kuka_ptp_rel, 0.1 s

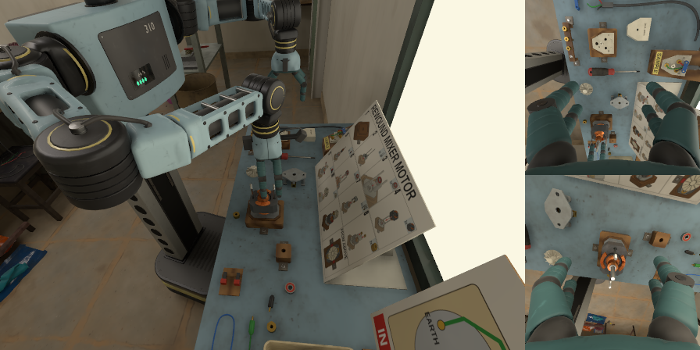R joints 83 29 -94 101 -97 84 -42, 442 -63 179, -1 0 -100, 42 -91 0, 110, tips 19 -63 131, 19 63 132, -19 63 132, -19 -63 132. L joints 81 64 -79 122 -92 95 73, 403 229 251, 0 0 -100, 97 25 0, 90, tips 19 53 131, 19 -53 131, -19 -53 131, -19 53 131. Torso joints 779. Base. Camera 611 -478 619, -29 65 -70, 94 34 -7

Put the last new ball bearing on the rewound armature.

R: PTP_REL {A1 0.54, A2 1.88, A3 0.45, A4 -0.14, A5 0.67, A6 0.47, A7 -3.08}
R: GRIP(90.5)
R: SET_thumb({thumb_x 0.0, thumb_y 2.1, thumb_z -0.3})
R: SET_index({index_x 0.0, index_y -1.6, index_z -0.3})
R: SET_middle({middle_x 0.0, middle_y -1.6, middle_z -0.3})
R: SET_ring({ring_x 0.0, ring_y 1.6, ring_z -0.3})
L: PTP_REL {A1 0.01, A2 -0.05, A3 0.00, A4 -0.03, A5 0.00, A6 0.02, A7 0.02}
L: GRIP(89.5)
